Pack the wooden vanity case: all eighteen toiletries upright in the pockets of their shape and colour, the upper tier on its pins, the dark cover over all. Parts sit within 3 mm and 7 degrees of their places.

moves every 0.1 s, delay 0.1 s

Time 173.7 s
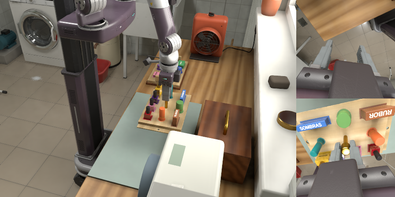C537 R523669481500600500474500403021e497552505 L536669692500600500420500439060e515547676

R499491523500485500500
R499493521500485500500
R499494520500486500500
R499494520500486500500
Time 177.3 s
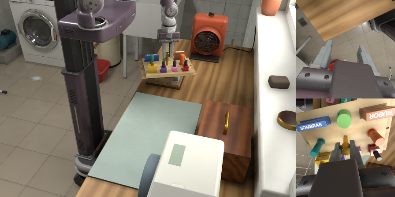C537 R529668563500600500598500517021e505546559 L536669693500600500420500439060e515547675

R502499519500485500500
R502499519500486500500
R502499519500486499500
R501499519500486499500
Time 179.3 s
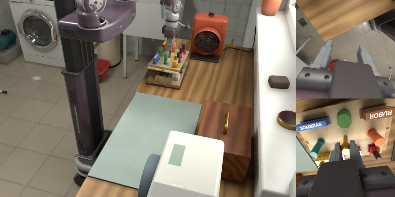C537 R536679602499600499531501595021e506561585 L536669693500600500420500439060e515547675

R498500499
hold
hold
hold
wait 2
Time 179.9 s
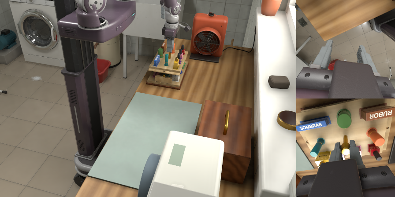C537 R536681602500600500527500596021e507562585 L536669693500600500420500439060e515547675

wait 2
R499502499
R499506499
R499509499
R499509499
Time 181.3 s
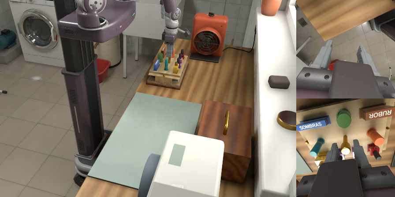C537 R536687602500600500527500596036e509568587 L536669693500600500420500439060e515547675

hold
R498494499
R498484499
R501477491500503500500
R505473477500508500500
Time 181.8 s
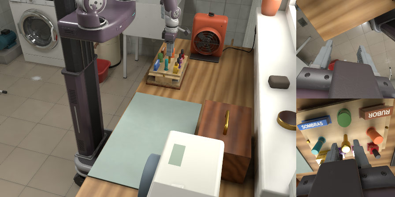C537 R536684602500600500527500596036e508565586 L536669693500600500420500439060e515547675

R508477463500512500500
R511484454500514500500
R512490448500516500494
R513494447499516500500
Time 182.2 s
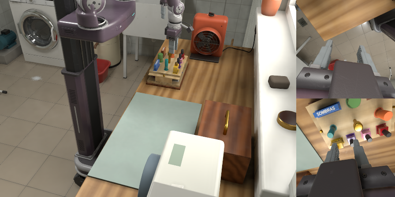C537 R539675588500600501542499591036e508557575 L536669693500600500420500439060e515547675

R513496447500516500500
R513495448502516498500
R513495448502516497500
R513496447501516497500
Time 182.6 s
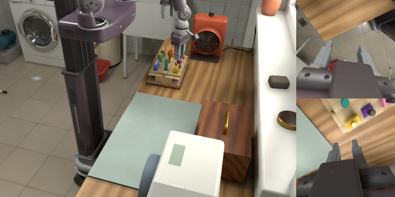C537 R545673565501600503562497578030e512555559 L536669693500600500420500439060e515547675

R513497447501517497500
R513497447502517497500
R513496446502516497500
R513496446501516497500
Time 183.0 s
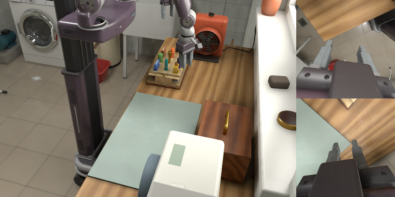C537 R551672543506600505579492560030e512555544 L536669693500600500420500439060e515547676

R514496447501516496500
R514496447501516495500
R514496446501516495500
R514496446501516494500
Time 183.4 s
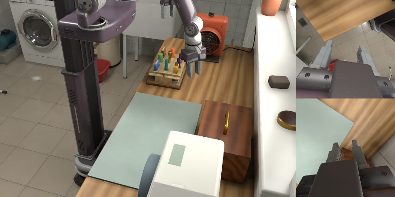C537 R557670520513599506591486540030e511557529 L536669693500600500420500439060e515547676

R514496446501517494500
R514496446501517493500
R514496446501516493500
R514496446500516493500
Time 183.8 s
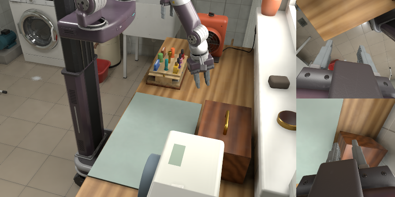C537 R563668497522597504596478516030e509561517 L536669693500600500420500439060e515547676

R515496446499516492500
R515495446499516491500
R514495448499516491500
R513495450498515492500
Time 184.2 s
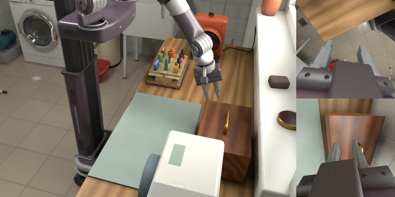C537 R569667474533595498594467494030e507568506 L536669693500600500420500439060e515547676

R510497458498512493500
R508497468498509494500
R505498480498506496500
R502498492499503498500
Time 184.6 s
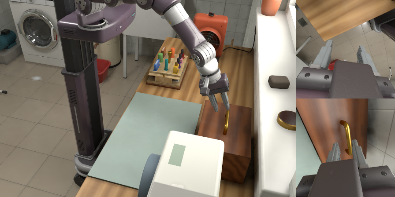C537 R574666456540591489588458478030e506576500 L536669693500600500420500439060e515547676

hold
hold
hold
hold
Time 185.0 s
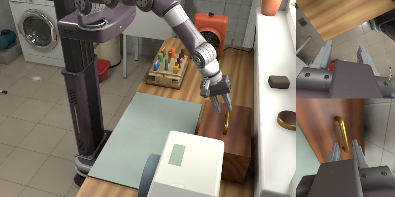C537 R575665454541590488587457476030e506577499 L536669693500600500420500439060e515547676

hold
R499500501
hold
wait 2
R504511499
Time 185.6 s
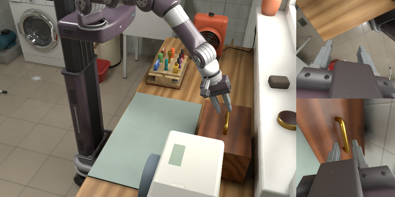C537 R575666454541590487587457476030e506577499 L536669693500600500420500439060e515547676

R509522498
R509522497
R507515497
R505511498
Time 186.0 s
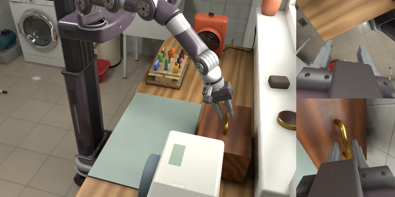C537 R578673454541590488587457476030e508586499 L536669693500600500420500439060e515547676

R503509499
R501504500
hold
R499499500
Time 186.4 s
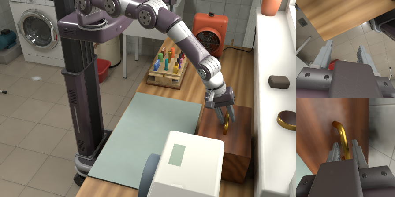C537 R580677453541590488587457476030e508592499 L536669693500600500420500439060e515547676

R499500500500500500470
hold
hold
hold
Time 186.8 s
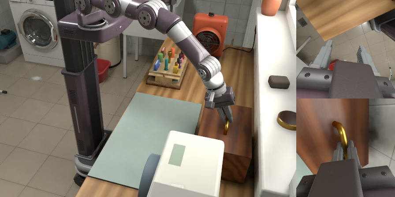C537 R580677453541590488587457476012e508593499 L536669693500600500420500439060e515547676

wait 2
R499493500
R499487500
R500478501
R501472504
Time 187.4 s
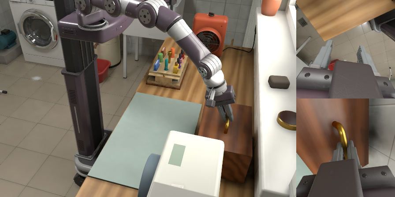C537 R580674453541590488587457476012e508591499 L536669692500600500420500439060e515547676

R504466510
R508464516
R513466522500500499500
R516469527
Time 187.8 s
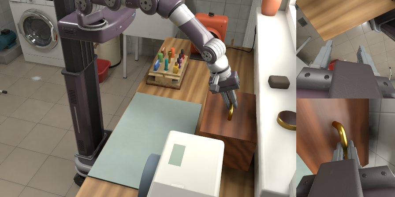C537 R583661458541590487587457476012e509580502 L535669693500600500420500439060e515547676

R517473531
R517476534
R516479536
R515481537
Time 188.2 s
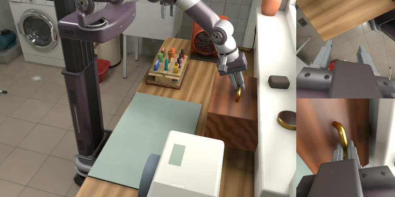C537 R591651471541590487587457475012e512572510 L536669693500600500420500439060e515547676

R513484538
R511485539
R507487541
R504487541
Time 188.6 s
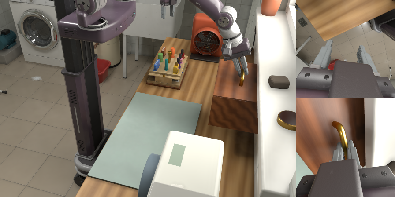C537 R597645488541590487587456475012e514567519 L536669693500600500420500439060e515547676

R500489541
R497488542
R493489542
R490490541
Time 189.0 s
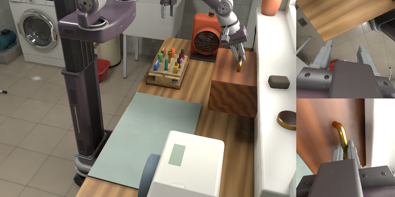C537 R598641506542590486586456475012e514559530 L536669693500600500420500439060e515547676

R488490540
R485490540
R483490539
R481491538
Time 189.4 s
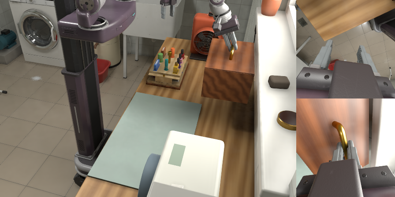C537 R593637524542590486586456475012e510551539 L536669693500600500420500439060e515547676

R479491537
R477492536
R476492535
R476493535
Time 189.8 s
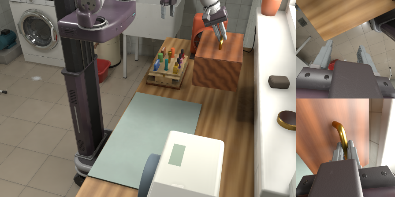C537 R585634540542590487586456475012e505543548 L536669693500600500420500439060e515547676

R475494535
R474495534
R473495533
R472496533
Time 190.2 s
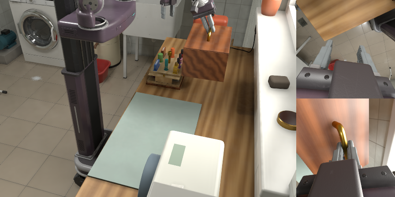C537 R575633556542590486586456475012e498538556 L536669693500600500420500439060e515547676

R472497533
R471498533
R471499532
R471500532
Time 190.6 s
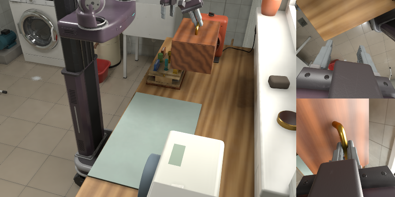C537 R563632571543589486586455475012e491534563 L536669693500600500420500439060e515547675

R471501531
R470502531
R470505530
R470508530
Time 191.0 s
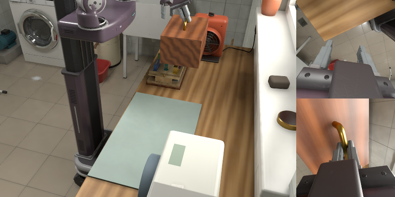C537 R552633585543589486586455475012e484533569 L536669693500600500420500439060e515547675

R471511529
R473516528
R478522522
R483527516
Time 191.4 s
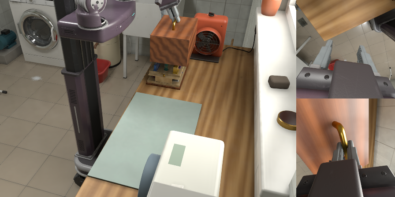C537 R541640598543589487586455475012e481535577 L536669693500600500420500439060e515547675

R489527508
R494524502
R497518499
R498513498
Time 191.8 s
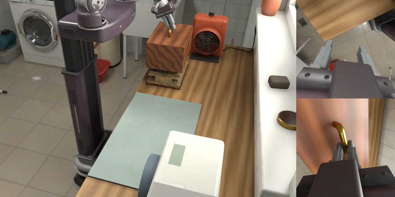C537 R538651602543589487586455476012e483542583 L536669693500600500420500439060e515547675

R498506498
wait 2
R498498499500500500500
hold
R499502499
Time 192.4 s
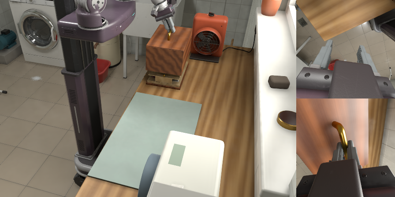C537 R537654601543590487586456476012e484545584 L536669693500600500420500439060e515547675

R499507499500501499500
R498512498
R497514498
R498515499
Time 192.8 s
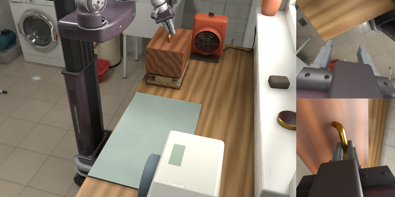C537 R538658601543589487586455475012e485548585 L536669693500600500420500439060e515547675

R498516499
R498515499
R497515498
R497515498499500500500
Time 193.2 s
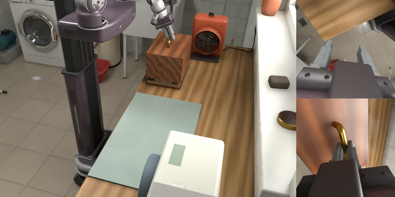C537 R538666601543589487586455475012e487554587 L536669693500600500420500439060e515547675

R498514499
R498511499
R498509498
hold
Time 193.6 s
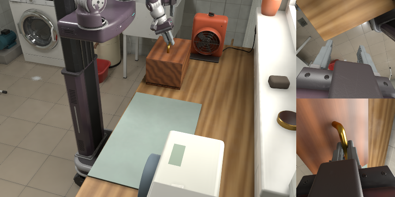C537 R538672601543589486586455475012e488560589 L536669693500600500420500439060e515547675

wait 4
R498498498
hold
hold
R498500498500500500514
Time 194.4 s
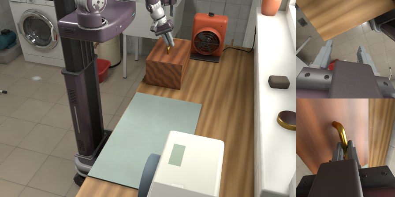C537 R538674601543589486585455475012e489561589 L536669693500600500420500439060e515547675

hold
hold
R499499499
R498497499
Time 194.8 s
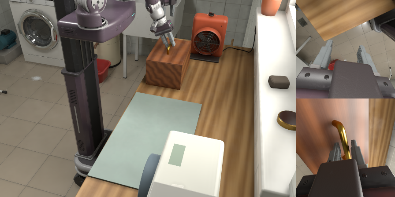C537 R537674601543589486585455475026e489561588 L536669693500600500420500439060e515547675

R494490501
R490482502
R489479500501500502500
R488481498501500504500
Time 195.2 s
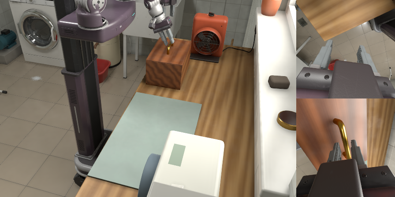C537 R535669601543589486586455475026e486557588 L536669693500600500420500439060e515547675

R482479496502500507500
R477476495502500508500
R478479495502500507500
R483486496501500505500
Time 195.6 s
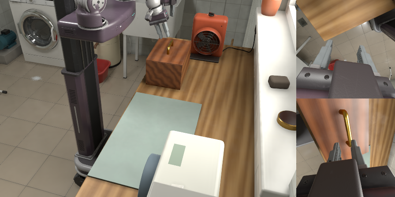C537 R527659600535593489589464474026e483546585 L536669693500600500420500439060e515547675

R491492498501500503500
R496498499
hold
R499500499
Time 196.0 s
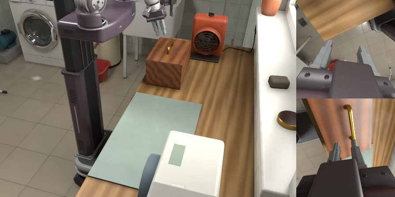C537 R524657599531594490591467474026e481541583 L535669693500600500420500439060e515547675

hold
hold
hold
hold
